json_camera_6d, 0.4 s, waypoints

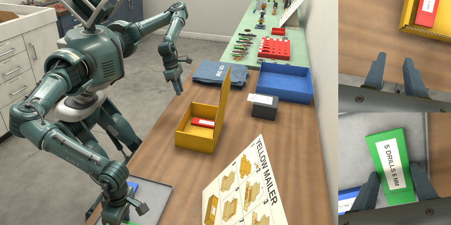R -140 335 811, 0 84 55, -30 52 -80, 48. L 50 -102 1303, 30 86 41, -34 50 -80, 28. Base. Camera 746, 0 -84 -54
{"right": {"position": [-0.140, 0.335, 0.811], "rotation": [0.954, 0.164, -0.250, -0.299, 0.523, -0.798], "gripper": 0.048}, "left": {"position": [0.050, -0.102, 1.303], "rotation": [0.893, -0.097, -0.440, -0.339, 0.500, -0.797], "gripper": 0.028}, "base": [0.000, 0.000, 0.000]}

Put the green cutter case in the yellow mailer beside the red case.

{"right": {"position": [-0.136, 0.309, 0.802], "rotation": [0.954, 0.163, -0.251, -0.299, 0.523, -0.798], "gripper": 0.045}, "left": {"position": [0.050, -0.102, 1.303], "rotation": [0.893, -0.096, -0.440, -0.339, 0.500, -0.797], "gripper": 0.028}, "base": [0.000, 0.000, 0.000]}
